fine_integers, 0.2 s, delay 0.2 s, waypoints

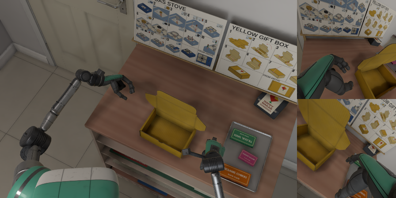R 507 -241 141, -2 8 -100, 100 8 -2, 96, tips 15 -8 124, 24 102 125, 6 104 125, -10 40 66, -21 39 60. L 621 180 150, -20 -75 -63, -98 15 13, 32, tips 15 -23 124, 24 -71 125, 6 -70 126, -10 -40 66, -21 -39 59. Base. Camera -11 -256 1437, 44 23 -87, 44 -90 -2
50719,-24112,14064,-20833,-22608,-630,9600,1476,-810,12412,2365,10214,12510,605,10446,12540,-986,4010,6632,-2102,3892,5956,62100,17994,15005,15646,-17108,5987,3208,1479,-2311,12409,2410,-7055,12529,594,-6982,12557,-963,-4045,6569,-2127,-3912,5937,0,0,0

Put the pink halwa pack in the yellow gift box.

56136,-31396,12284,-22078,-21769,-379,6115,1481,891,12456,2361,8570,12525,601,8255,12488,-969,4037,6672,-2149,3962,5959,62113,17981,14991,15731,-17044,6027,3241,1492,-2287,12411,2416,-7074,12532,592,-7002,12564,-976,-4008,6498,-2089,-3861,5768,-9,32,1
